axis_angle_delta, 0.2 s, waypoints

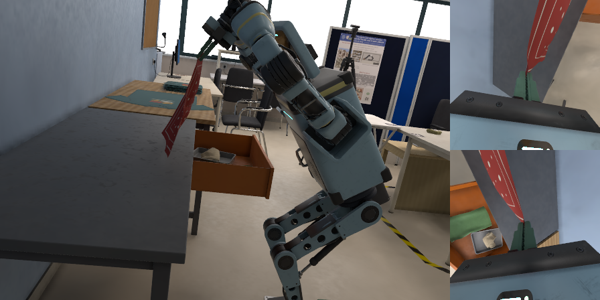R 552 -195 572, 55 1 -84, 84 -1 55, 2. L 556 194 570, 55 -1 -84, -84 1 -55, 2. Base. Camera 541 1458 618, -8 -96 -27, -99 5 13

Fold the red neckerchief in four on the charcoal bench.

right position: -0.8 0.1 2.9; rotation: -0.24 0.84 -0.49 0.6; gripper: 0.0
left position: -0.7 -0.1 2.9; rotation: 0.22 0.85 0.48 0.9; gripper: 0.0
